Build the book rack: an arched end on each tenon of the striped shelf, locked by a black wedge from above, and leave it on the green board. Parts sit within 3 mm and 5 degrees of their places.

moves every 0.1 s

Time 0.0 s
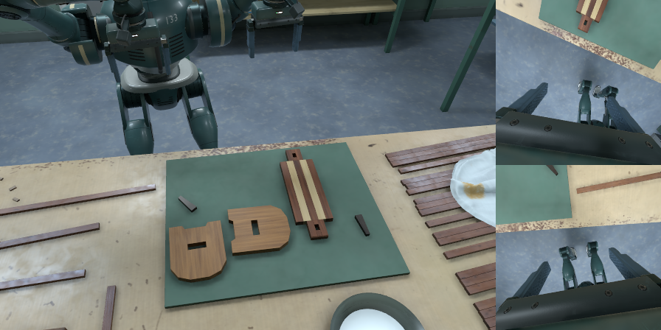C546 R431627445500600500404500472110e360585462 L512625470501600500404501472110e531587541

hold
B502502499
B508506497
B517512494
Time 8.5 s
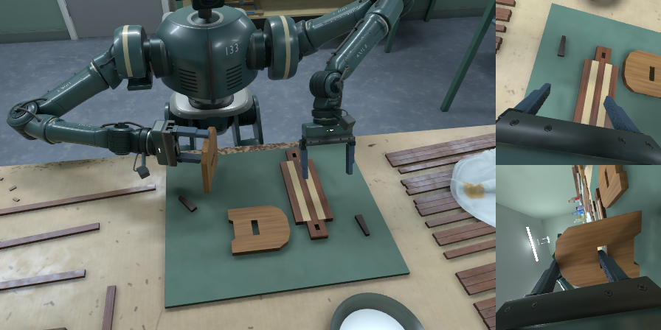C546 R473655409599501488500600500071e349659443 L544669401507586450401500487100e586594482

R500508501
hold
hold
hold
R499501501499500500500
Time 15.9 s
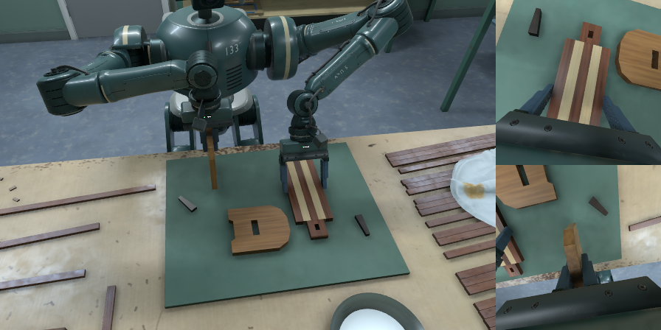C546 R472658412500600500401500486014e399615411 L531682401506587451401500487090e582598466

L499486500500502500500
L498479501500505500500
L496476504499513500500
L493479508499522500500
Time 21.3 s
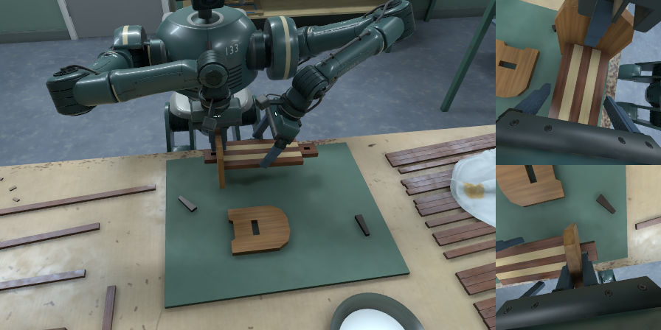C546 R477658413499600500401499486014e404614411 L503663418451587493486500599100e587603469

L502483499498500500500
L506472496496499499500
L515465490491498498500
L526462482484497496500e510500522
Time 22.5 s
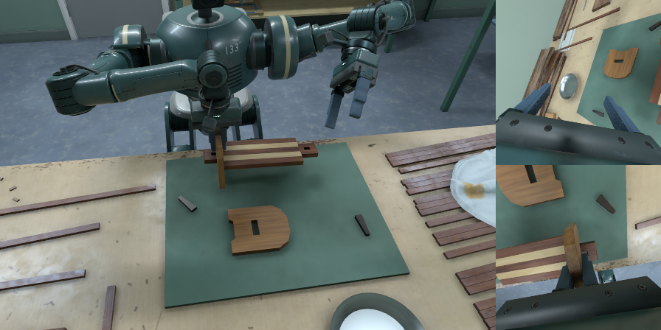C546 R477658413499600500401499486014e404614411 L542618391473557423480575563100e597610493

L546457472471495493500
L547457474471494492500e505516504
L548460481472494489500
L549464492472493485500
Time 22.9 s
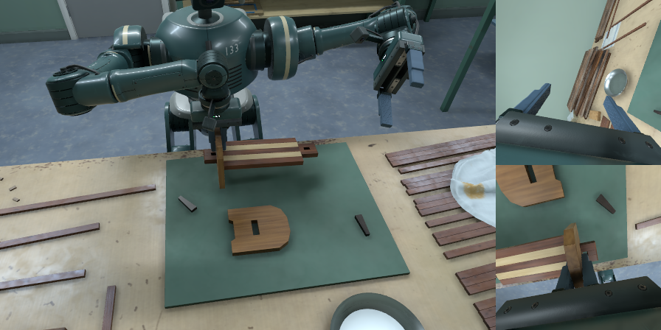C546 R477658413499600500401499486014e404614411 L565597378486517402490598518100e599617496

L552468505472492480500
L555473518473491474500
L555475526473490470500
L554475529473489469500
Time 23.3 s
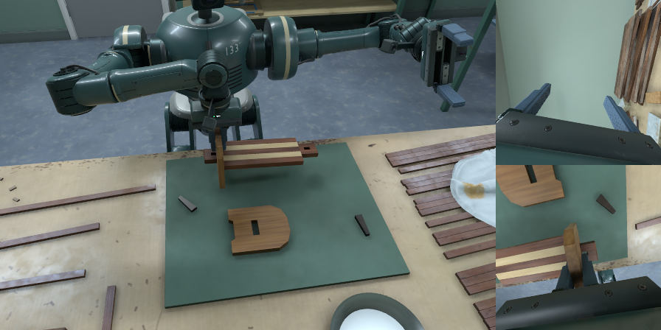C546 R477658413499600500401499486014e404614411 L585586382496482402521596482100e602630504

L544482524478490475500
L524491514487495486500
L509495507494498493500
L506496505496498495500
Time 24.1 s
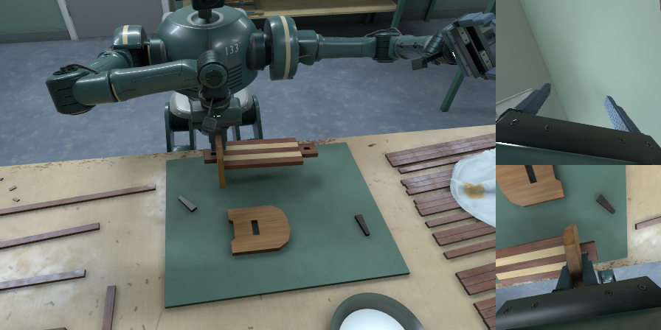C546 R477658413499600499401499486014e404614411 L603578393496451413558570458100e602641507

L506498503496499495500
L506497504496498495500
L506498504496498495500
L506497504496499495500
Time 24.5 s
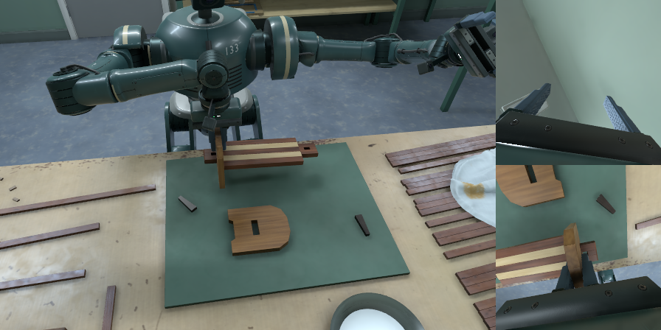C546 R477658413499600499401499486014e404614411 L606577394494447415564563456100e602644505

L504500503495499492500
L494508500491500483500
L481518493489501475500
L464529484490504472500
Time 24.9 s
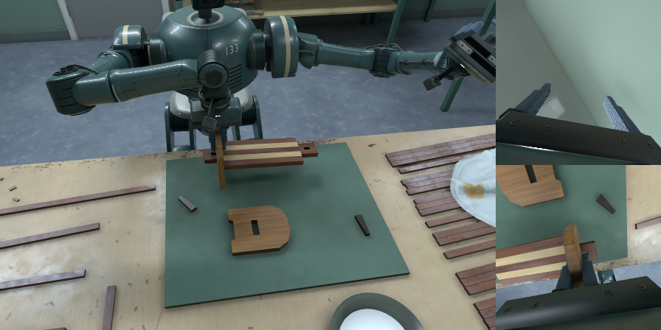C546 R477658413499600499401499486014e404614411 L605579394483440421575544450100e601651500

L453535479492505472500
L449538478493506473500
L450539478494506473500
L450540478494506472500
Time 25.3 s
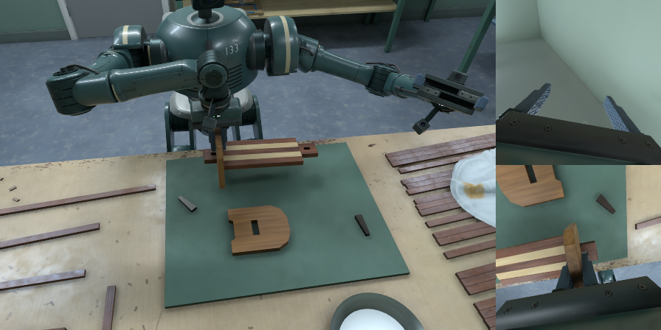C546 R477658413499600499401499486014e404614411 L582597384449446432580499441100e598659488

L451541477494506472500
L452541477494505472500
L452540479494506472500
L455539483494508472500
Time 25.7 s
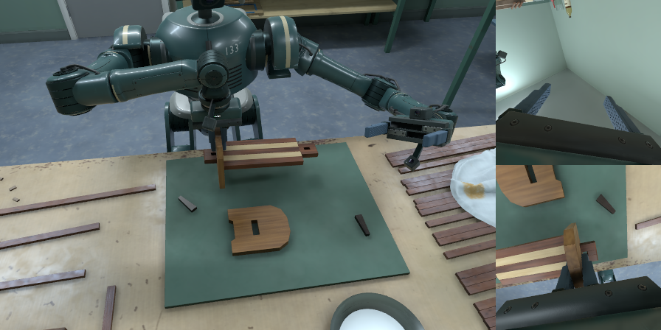C546 R477658413499600499401499486014e404614411 L563613375428464441569465437100e593662475

L458537488494510470500
L462534494494514469500
L465532499495516467500
L468530502495517467500
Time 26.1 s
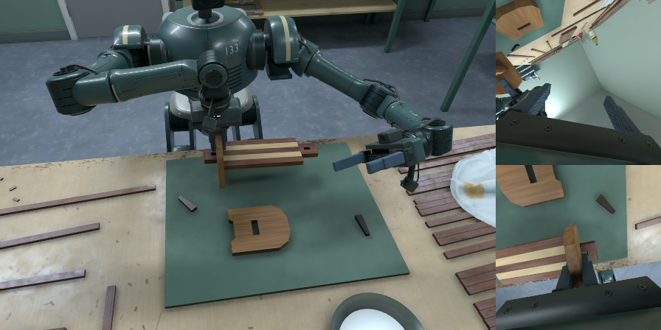C546 R477658413499600499401499486014e404614411 L543631371408503461526431432100e589657462

L471529504495518466500
L472530504496518466500
L473530503496518466500e484474474
L474530503495519466500e482474475
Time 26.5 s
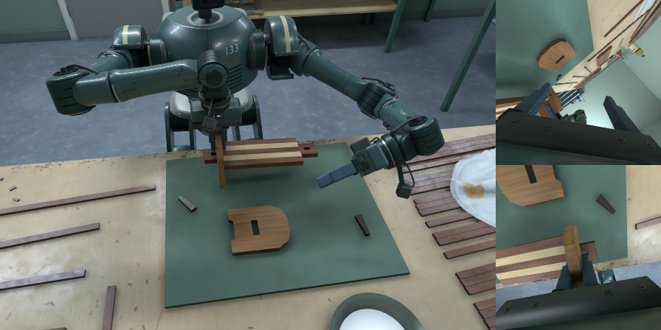C546 R477658413499600499401499486014e404614411 L531644372414548484471427438100e582647449

R500499500 L475529503495519466500e479476475
L476529502495518466500e476480475
L477528501495518466500e474481476
L478527500495518466500
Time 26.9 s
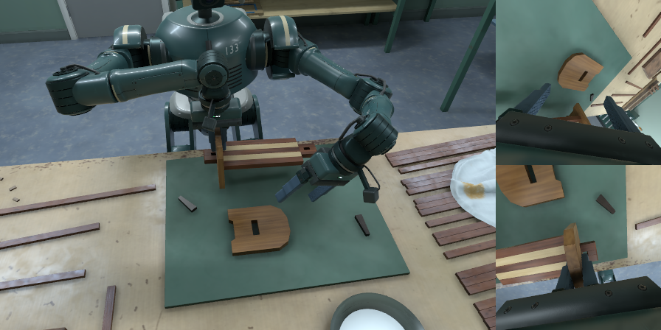C546 R477658413499600499401499486014e404614411 L520657373447585499423452458100e572638439

L479525500495518467500
L480522499496516469500
L484518499496514474500
L489512499497510482500
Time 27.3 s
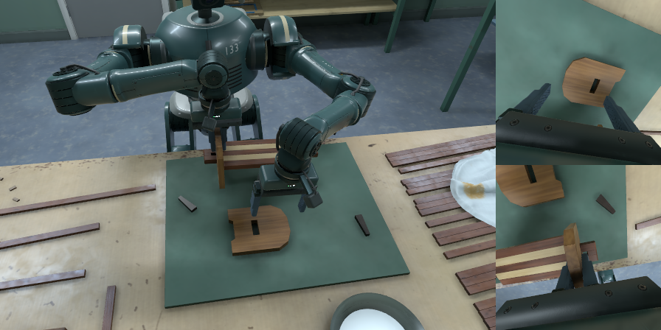C546 R477658413499600500401499486014e404614411 L512667372491600501402491483100e558632431

L494507500499505490500
L497503500499502496500
hold
hold
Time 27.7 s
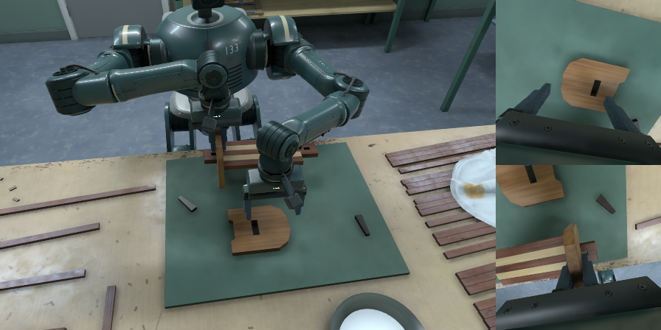C546 R477658413499600500401499486014e404614411 L510669372501600499401501488100e555631429

hold
hold
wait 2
L502505499501499500477
L503510498
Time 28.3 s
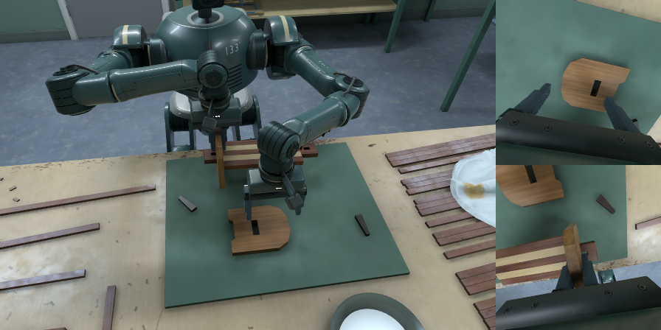C546 R477658413499600499401499486014e404614411 L510670372500600500401500487098e555632429

L502515498
L501518499
L500520500
L500519500
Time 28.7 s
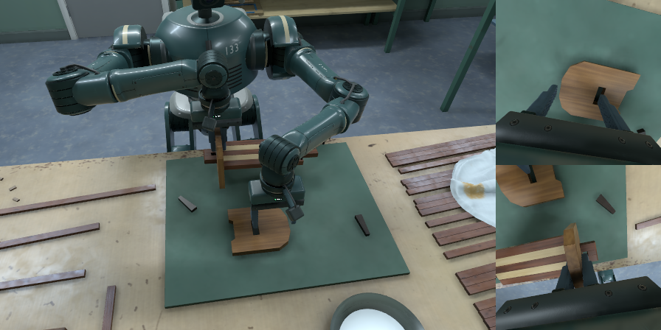C546 R477658413499600499401499486014e404614411 L511677371500600500401500487077e556636429

L500514501
L499510501
L500505500
hold
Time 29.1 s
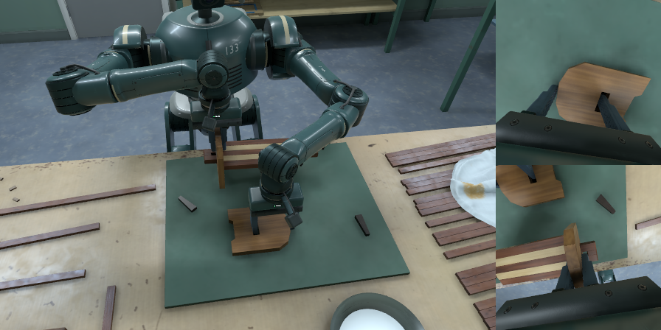C546 R477658413499600500401499486014e404614411 L511682372500600500401500487077e556638430

L500500500
hold
L500500500500500501460
L500500500500500501460
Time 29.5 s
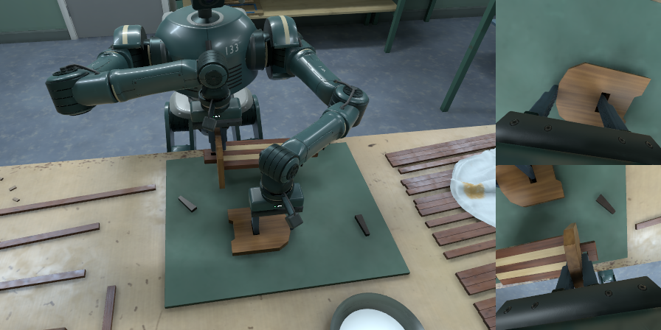C546 R477658413499600500401499486014e404614411 L511682371500600500401500487071e557638430

L500499500500500500460
L499500500500500500490
L500499500500500500490
L500494501500500500490
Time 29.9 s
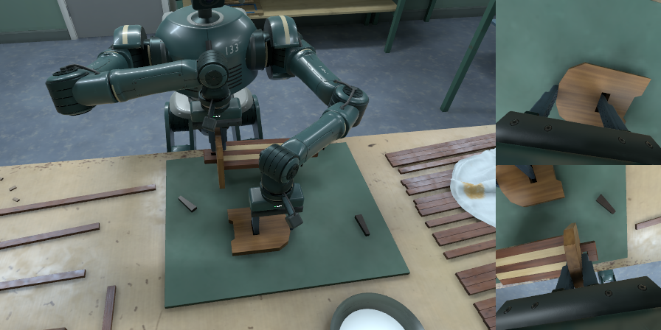C546 R477658413499600500401499486014e404614411 L511682371500600500401500487071e557638430

L500488501501499500500
L501481501504495502500
L502476502507490505500
L505477504513482509500e495487498
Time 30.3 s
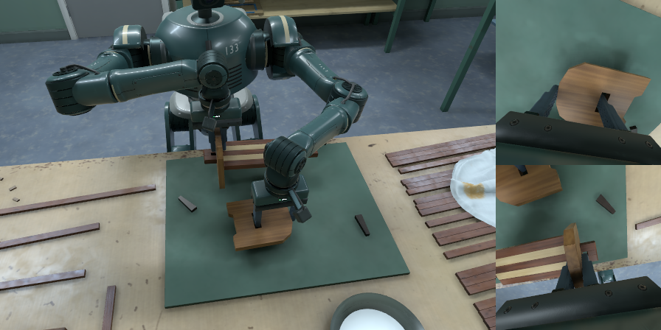C546 R477658413499600500401499486014e404614411 L512674372494599509403496476071e555635429

L507481505519476512500e494488499
L508484506522472514500e494491497
L508485505524470515500e494498498
L508485504524469515500e497504499
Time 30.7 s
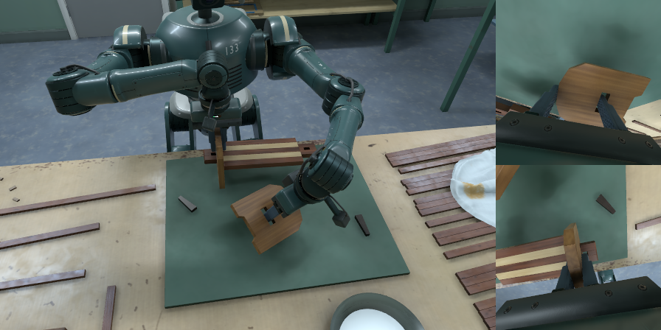C546 R477658413499600500401499486014e404614411 L515667374464587533424493435071e553631428

L507485504524469515500
L508485503524469515500
L508485501524469515500
L508484499524469515500
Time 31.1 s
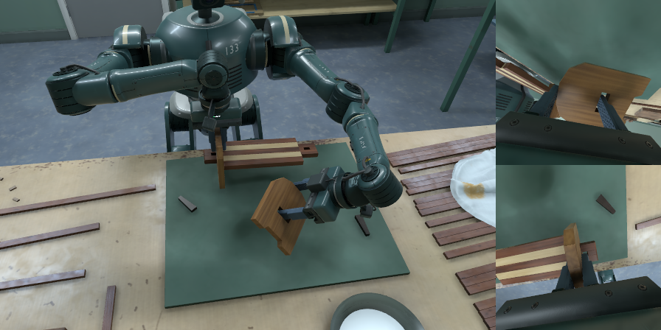C546 R477658413499600500401499486014e404614411 L518661375434565537457507410071e556636430

L509484499525469515500
L510484498525469515500
L510484497524469515500
L510484496524468515500
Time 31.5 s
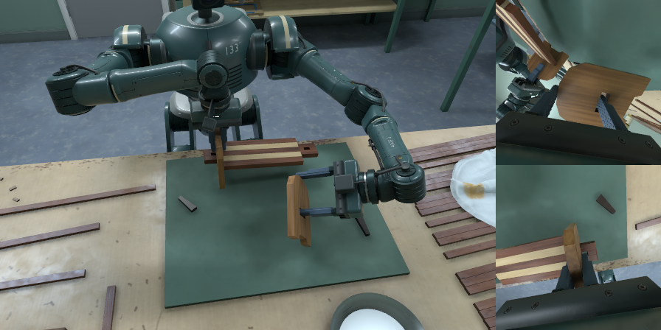C546 R477658413499600500401499486014e404614411 L523653374407533513502542409071e571645439

L511485495525469515500
L507487494528471516500
L501491492531474517500
L492495490534478517500
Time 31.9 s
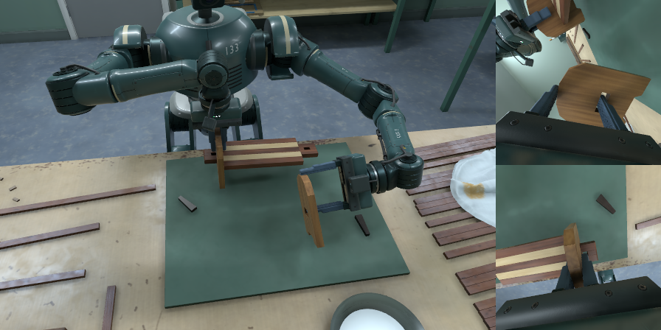C546 R477658413499600500401499486014e404614411 L525648371402511482520579442071e585652454

L485498488537482518500
L482503488536485518500
L484508490532487516500
L490511493522491511500
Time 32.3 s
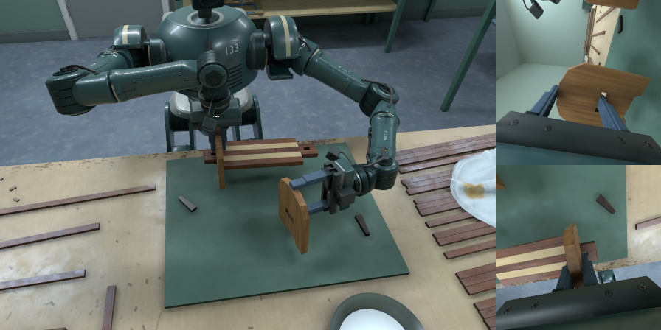C546 R477658413499600500401499486014e404614411 L518650366407500464504600492071e587655459

L494514496513495506500
L497512498506498503500
L499508500
L500504500
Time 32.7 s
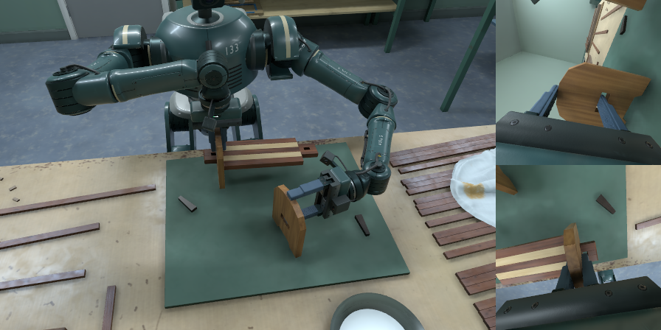C546 R477658413499600500401499486014e404614411 L517655366408500461500600500071e587657459

hold
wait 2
L500500501
L500502501499499500500
L500503501
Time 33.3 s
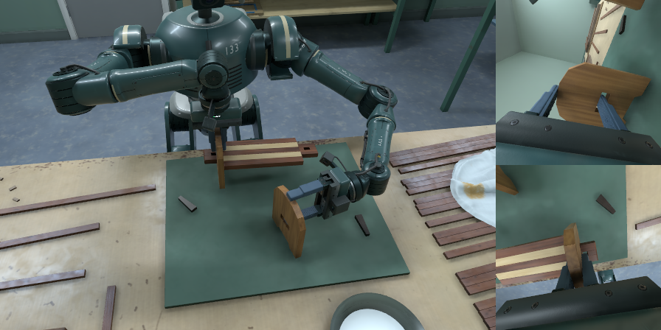C546 R477658413499600500401499486014e404614411 L517656366408500460500600499071e587658460

L500504501
L500505500
L500505500
R500499500500500500500 L500500500
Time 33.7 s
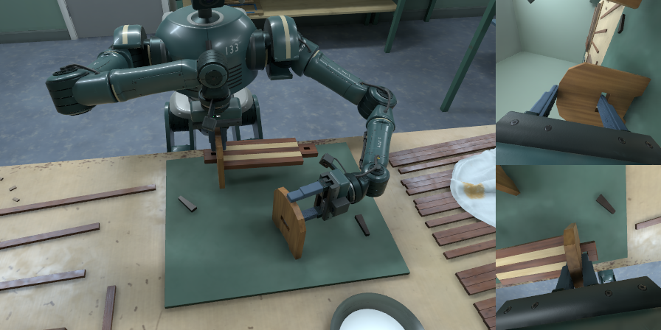C546 R477658413499600499401499486014e404614411 L517657366408499460499600499071e587659460

L499499500
R500499500
hold
hold
hold
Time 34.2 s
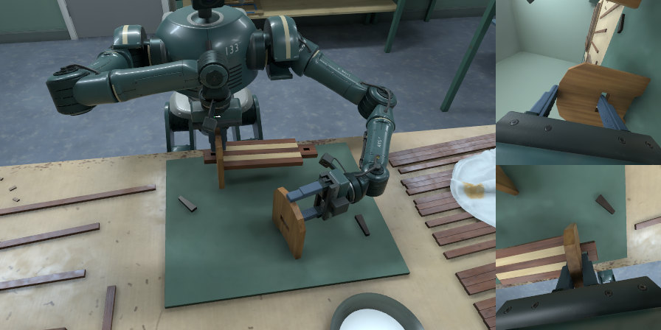C546 R477658413498600499401498486014e404614411 L517657366408500460500600499071e587658460

L500500500500500500510
L500500500500500500505
hold
L502500501
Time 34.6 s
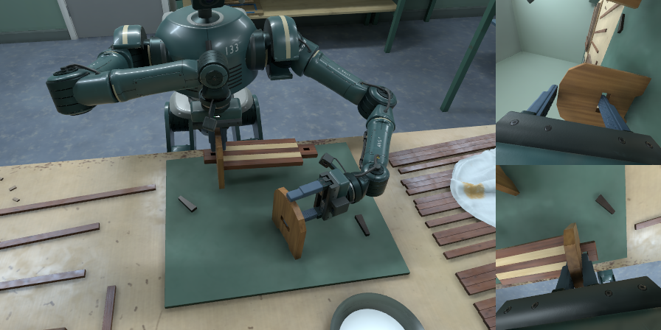C546 R477658413498600499401498486014e404614411 L517657366408500460500600499076e587658460

L504500503
L507499504501500497500
L509498504503500494500
L508496503506500487500
